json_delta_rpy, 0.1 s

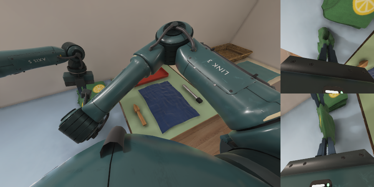R 335 166 144, 54 34 -77, 24 -94 -25, 7. L 474 200 145, -19 19 -96, 25 -94 -24, 7. Base. Head -12 48. Camera 106 -17 507, 65 -14 -74, -21 -98 0

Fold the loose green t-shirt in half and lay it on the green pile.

{"right": {"position": {"x": 0.3, "y": -4.6, "z": -4.3}}, "left": {"position": {"x": 0.1, "y": -4.3, "z": -3.6}, "grip": 0.05}}
